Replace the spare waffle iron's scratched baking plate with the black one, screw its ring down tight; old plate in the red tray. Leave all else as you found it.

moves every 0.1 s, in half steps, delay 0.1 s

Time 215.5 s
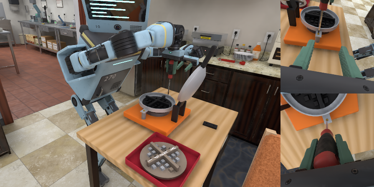C525 R547575480502600502419500559032e486532431 L570579514438539432426500568049e566573616

R498500499498382499500
R500502500498382499500e509518504
R500500500498382499500
R500498500498382499500e506514502
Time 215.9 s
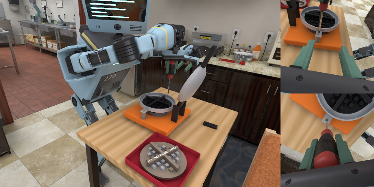C525 R547575480499600503407500463032e488537431 L570580514438539432426500568049e566573616

R501500498500382500500
R501500498500382500500e507510505
R500500500500380500500
R500498500498380499500
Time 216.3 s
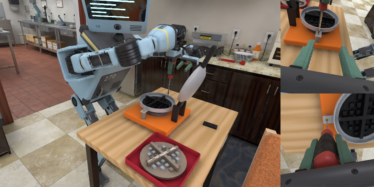C525 R547575480497600501471501404032e490540432 L570580514438539432426500568049e566573616

R500500500498386499500e507512505
R501500498500422500500
R500500500500468500500
hold
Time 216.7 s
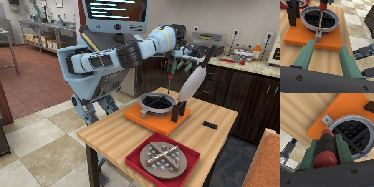C525 R547575480497600499536500407032e491542433 L570579514438539432426500568049e566573616

R500500500
hold
Re496492499
R500502500
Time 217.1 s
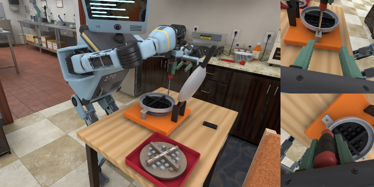C525 R547575480498600499538500408032e491541433 L570579514438539432426500568049e566573616

R500504500e494488498
R500504500502500501500e493484497
R501506498
R500512500500502500500
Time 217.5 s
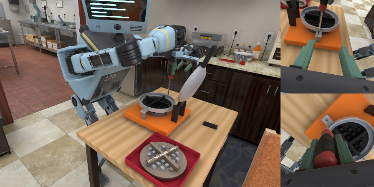C525 R547576480497600500538501408032e490539433 L570579514438539432426500568049e566573616

R500510500500522500500
R500510500500550500500
R500510500502578501500e497494497
R500510500502600501500e495490496
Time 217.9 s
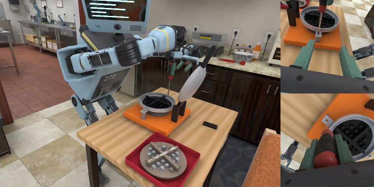C525 R547576480498600500514501401032e489538432 L570579514438539432426500568049e566573616

R499510502500612500500e493490495
R501510503500614500500e494488498
R502510501501612503500e493488497
R502510501502612501500e493486497
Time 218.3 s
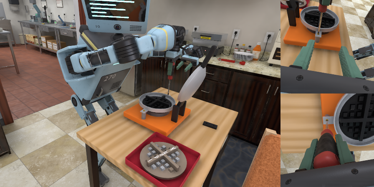C525 R547576480499600502445501416032e488536432 L570579514438539432426500568049e566573616

R500510500500614500500e491484496
R502510501500614500500e492484499
R502510501501610503500e497492501
R502510501501606503500
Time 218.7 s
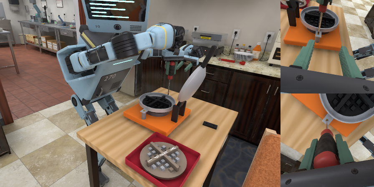C525 R547576480501600503401501486032e486532431 L570579514438539432426500568049e566573616

R500510500500606500500
R500510500500610500500e492482503
R501510498501612503500e493478508
R503510499501614503500e493476512
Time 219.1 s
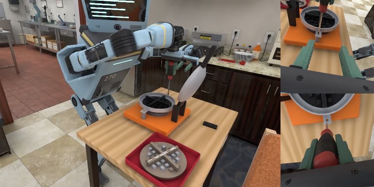C525 R547577480503600502421501562032e484529432 L570579514438539432426500568049e566573616

R500510500499614502500e494476515
R500510500499614502500e494478515
R501510498499614502500e494480515
R499510497501612503500e494476517
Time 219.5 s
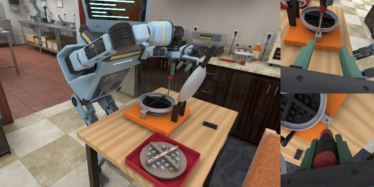C525 R547577480503600499505500600032e482522435 L570579514438539432426500568049e566573616

R499510497501612503500e493476519
R498510499499614502500e493476523
R498506499499614502500e494476526
R498502499499612502500
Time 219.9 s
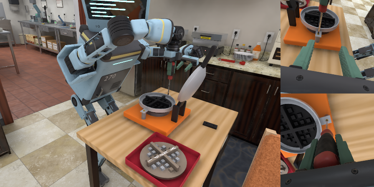C525 R547577480502600499571500570032e481518438 L570579514438539432426500568049e566573616

R498498499499584502500
R498492499499538502500
R498490499499478502500e512526481
R500494500499422502500e521554461
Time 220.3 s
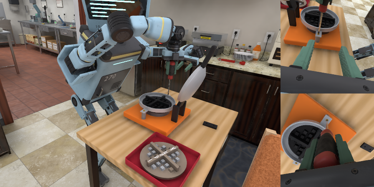C525 R547576480500600497598501521032e481516440 L570579514437539432426500568049e566573616

R503498499500392500500
R502500501500382500500
R499500502498382499500e508526484
R499500502498382499500
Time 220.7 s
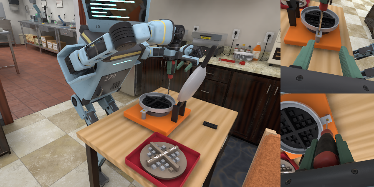C525 R547575480501600498561501579032e483524435 L570579514438539432426500568049e566573616

R500500500500382500500e507524488
R502500501500382500500
R501498503498386499500e505518493
R499500502500392500500e501508496
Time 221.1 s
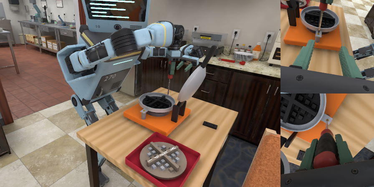C525 R547575480502600500467501594032e485531432 L570579514438539432426500568049e566573616

R497500501500394500500
R500500500500388500500e506518496
R500500500498384499500
R499500502498382499500
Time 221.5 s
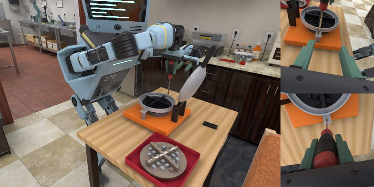C525 R547575480501600502408500539032e486534431 L570579514438539432426500568049e566573616

R500502500498382499500e510518502
R500500500500382500500
R498498499500382500500e507512503
R498500499498382499500
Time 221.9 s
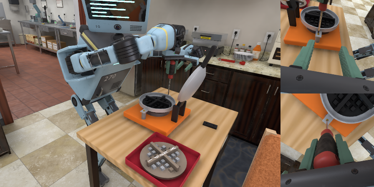C525 R547575480500600503407501463032e488537431 L570579514438539432426500568049e566573616

R501500498498382499500
R501502498500382500500e507510505
R500500500500382500500
R500498500500380500500
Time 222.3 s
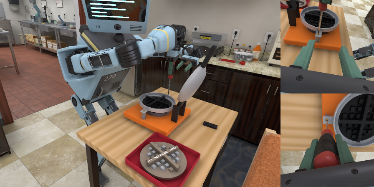C525 R547575480498600501482501402032e490541432 L570580514438539432426500568049e566573616

R500500500500400500500
R500500500500446500500e500502500
hold
hold
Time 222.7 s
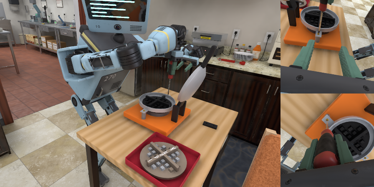C525 R547575480497600500539501408032e491542433 L570579514438539432426500568049e566573616

hold
R501502498
R503504499e494490498
R502504501e494484500
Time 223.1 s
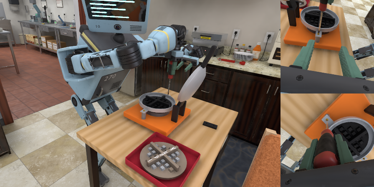C525 R547576480497600500538501408032e490541433 L570579514438539432426500568049e566573616

R499504502e493486497
R500510500
R500512500500504500500
R500514500500526500500
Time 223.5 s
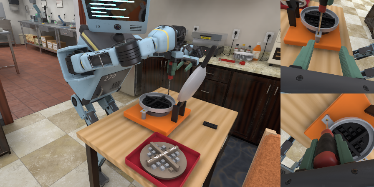C525 R547577480498600500537501407032e490540432 L570579514438539432426500568049e566573616

R500512500500556500500
R500512500500584500500e494496493
R502512501500602500500e496490499
R502512501500612500500e496490499
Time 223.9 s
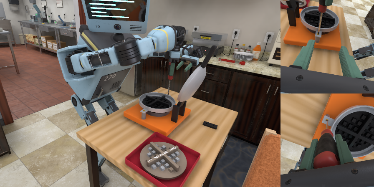C525 R547577480498600501481501402032e489538432 L570579514438539432426500568049e566573616

R502512501502614501500e493488495
R502512501502614501500e493488495
R502512501500614500500e493488497
R502512501500612500500e493488497
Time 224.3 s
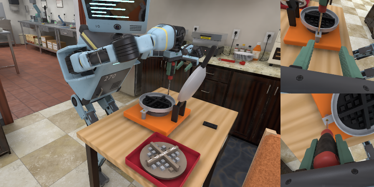C525 R547577480500600502413501450032e487534431 L570579514438539432426500568049e566573616

R502512501500612500500e492484499
R503512499501610503500e494488500
R501512498501606503500e498496499
R500512500499606502500e496492500
